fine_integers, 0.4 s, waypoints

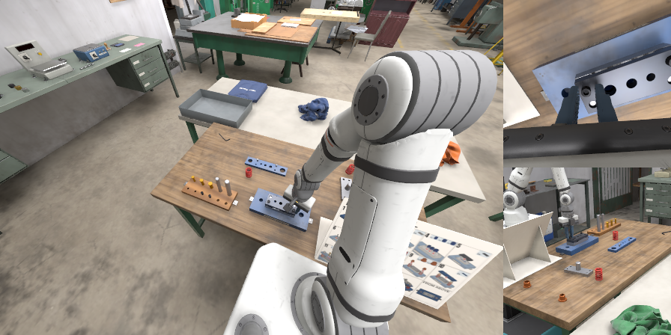R 349 147 85, -1 0 -100, 23 97 -1, 21. Base. Camera -8 182 766, 56 26 -79, 42 -91 0
34946,14747,8453,-3601,-31143,74,2082,0,0,0

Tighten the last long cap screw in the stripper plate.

34976,14702,8411,3214,-31174,46,0,8,0,1
